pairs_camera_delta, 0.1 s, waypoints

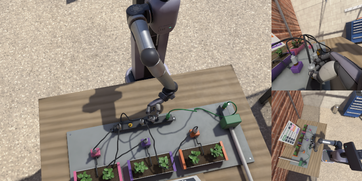R 96 151 1447, -5 100 1, -100 -6 2, 14, tips 14 25 104, 21 52 106, 4 51 105, -9 36 47. Base. Camera 2263, 0 -44 -90

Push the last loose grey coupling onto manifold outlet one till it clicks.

position x=+0 y=+6 z=+11 rotation rx=+0.1 ry=+0.2 rz=-0.2 grip=-13 thumb thumb_x=+3 thumb_y=+37 thumb_z=-21 index index_x=-6 index_y=-23 index_z=-11 middle middle_x=+0 middle_y=-19 middle_z=-11 ring ring_x=+0 ring_y=+0 ring_z=+1 | base forward=+0 left=+0 turn_left=+0.0
